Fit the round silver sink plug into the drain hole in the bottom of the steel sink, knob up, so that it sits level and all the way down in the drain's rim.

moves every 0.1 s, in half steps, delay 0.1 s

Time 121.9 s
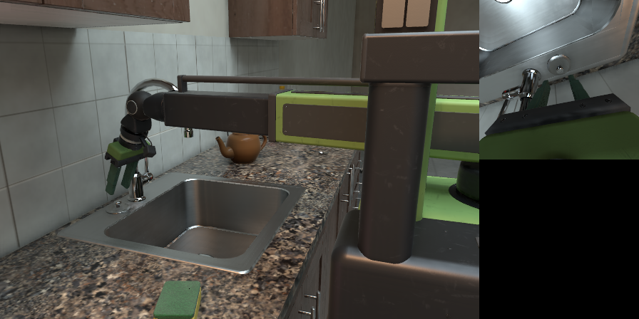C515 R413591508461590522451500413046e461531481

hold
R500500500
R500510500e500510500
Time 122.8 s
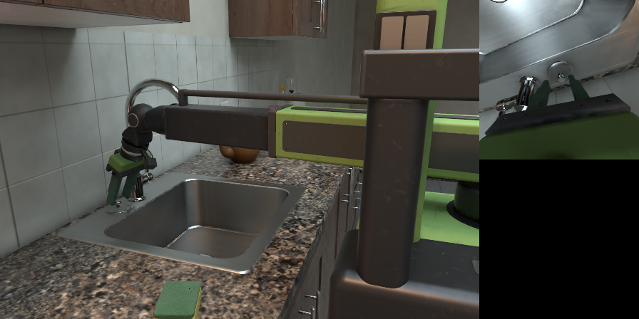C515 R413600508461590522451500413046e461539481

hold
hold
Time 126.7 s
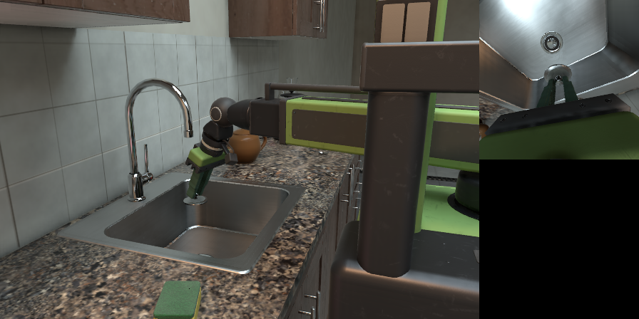C515 R467596507465590527439500420020e511536474

R500500503
hold
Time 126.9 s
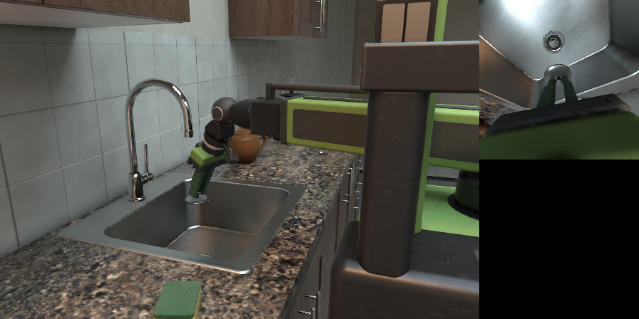C515 R468596508465590527438500421020e511536475

hold
R499498498
R497500497
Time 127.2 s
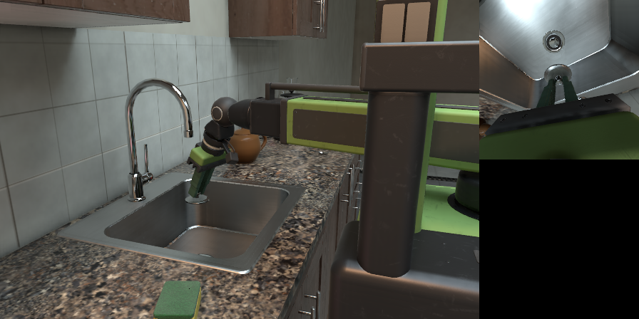C515 R468596508465590527438500421020e511536475

R497500497
R497500497
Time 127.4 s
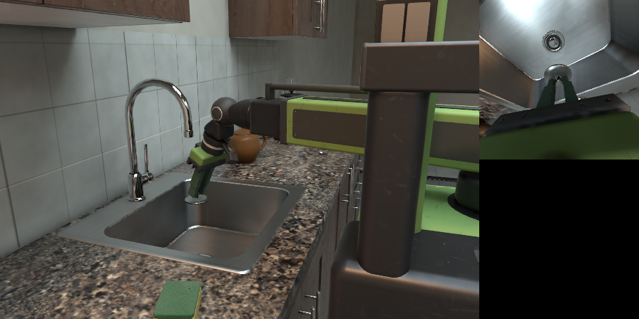C515 R468596508465590527438500421020e511536474

hold
hold
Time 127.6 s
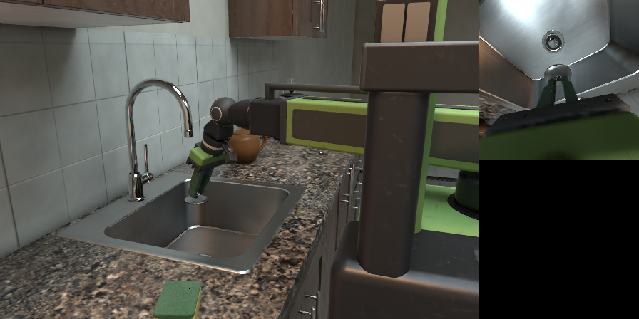C515 R467596508465590527438500421020e511536474

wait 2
R500504500
R500514500e500516500
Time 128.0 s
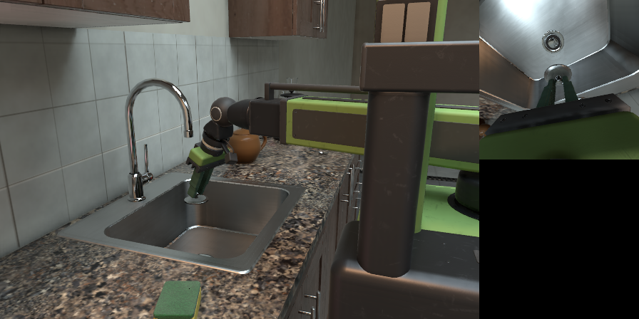C515 R467596508465590527438500421020e511536474

R500530500e500530500
R501544502e500544500
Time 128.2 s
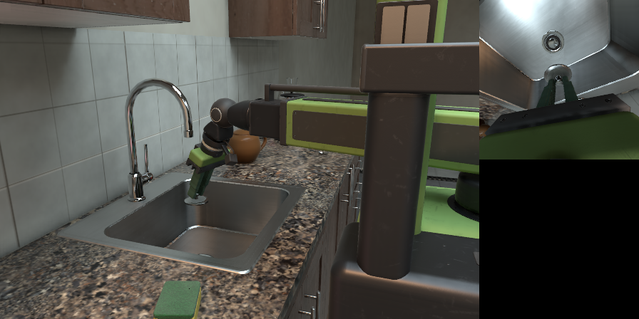C515 R467598508465590527438500421020e511538474

R501556502e497552503
R501568502e494556505
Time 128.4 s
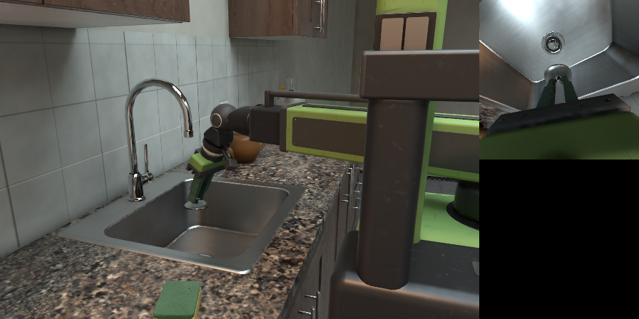C515 R467601508465590527438500421020e511540474

R500568500e494556505
R500568500e494556502
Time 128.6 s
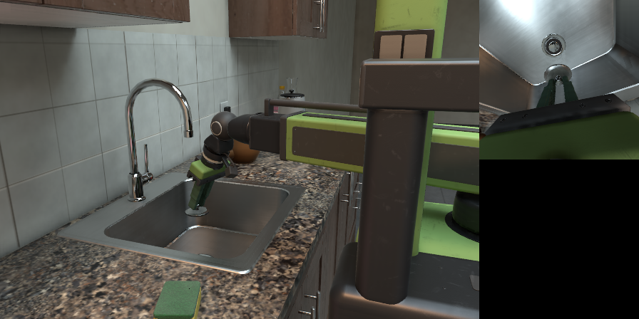C515 R467608508466590527438500421020e510547475

R500568500e496556501
R500566500e498556501
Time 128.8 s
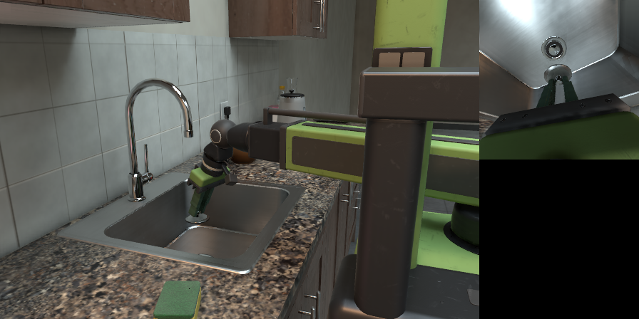C515 R467611508466590526438500421020e510550475

R500564500e500556500
R500564500e502556499
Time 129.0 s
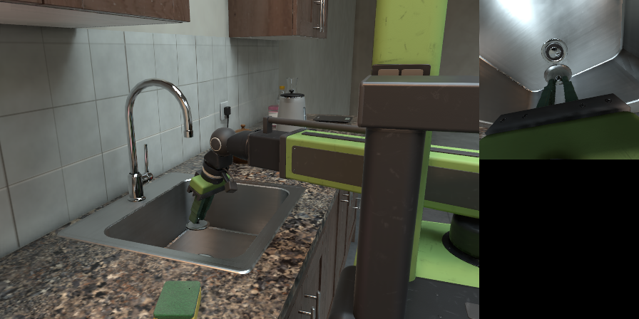C515 R467617508466590526438500421020e510555475

R500566500e500556500
R500564500e500556500
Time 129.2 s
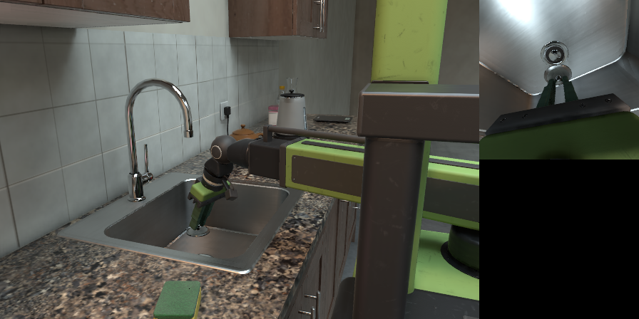C515 R467621508466590526438500421020e510560475

R500564500e500556500
R500564500e500556500
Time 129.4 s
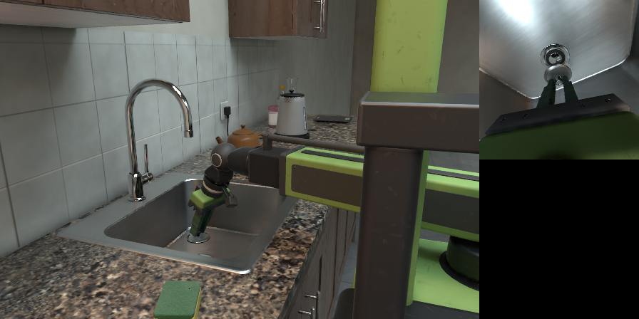C515 R467626508466590526438500421020e510565475

R500566500e498556501
R500566500e498556501
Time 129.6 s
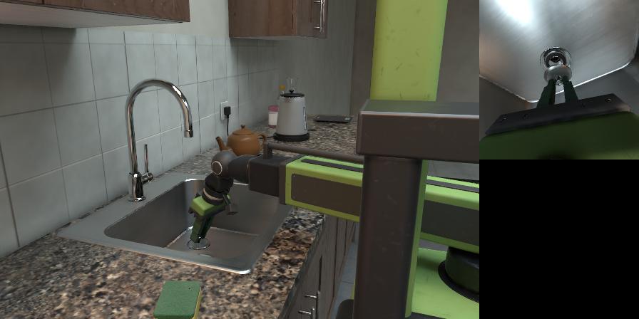C515 R467633508466590526438500421020e510572475

R500566500e498556501
R500560500e503556497
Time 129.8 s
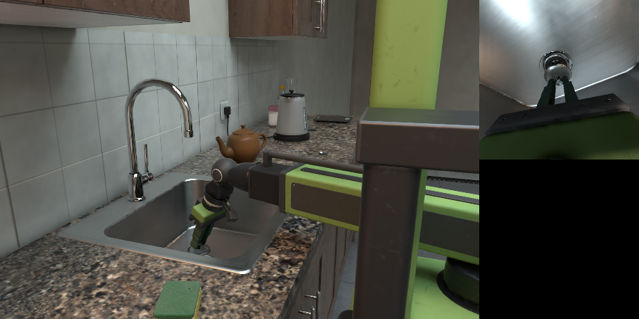C515 R467636508466590526438500421020e510575475

R500550500e508554494
R500536500e508540494
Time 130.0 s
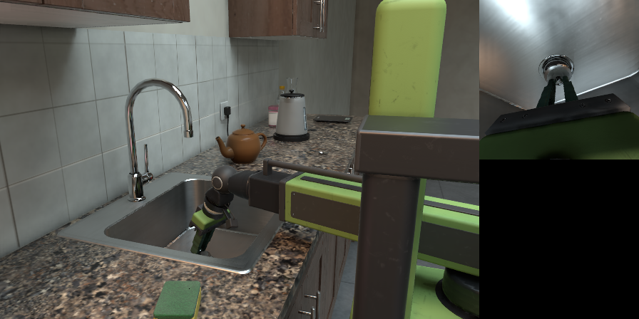C515 R467642508466590527438500421020e510582475

hold
hold
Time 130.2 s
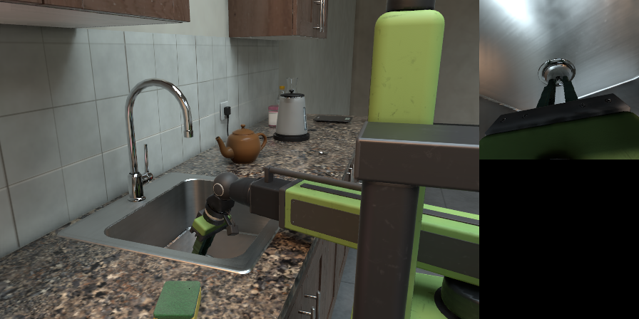C515 R467644508465589528438500421020e511585474

hold
R501502502500500500540
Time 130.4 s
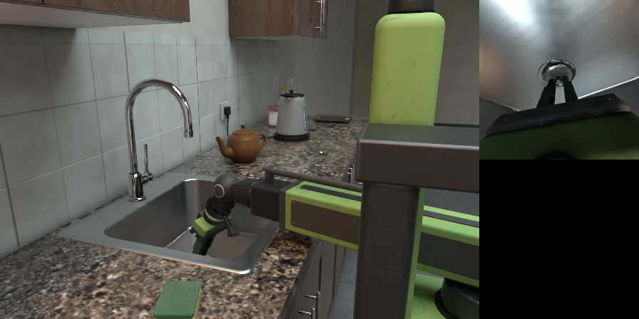C515 R467644508465589528438500421020e511585474

hold
hold
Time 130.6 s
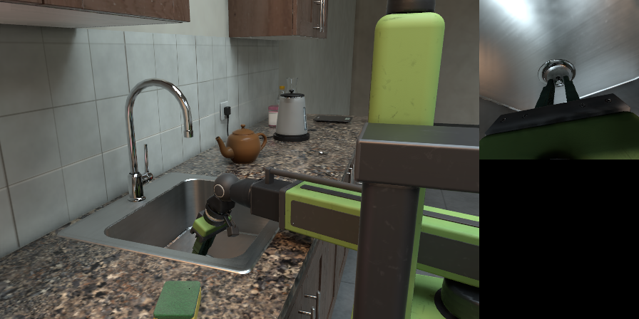C515 R467645508465589528438500421031e511585474

hold
hold
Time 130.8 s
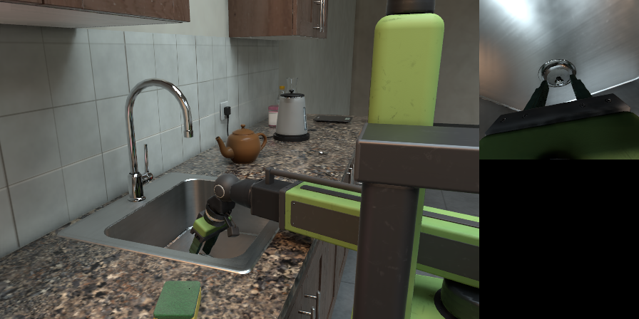C515 R467645508464589528438500421059e511585474

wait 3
R500496500
R500486500e498486501
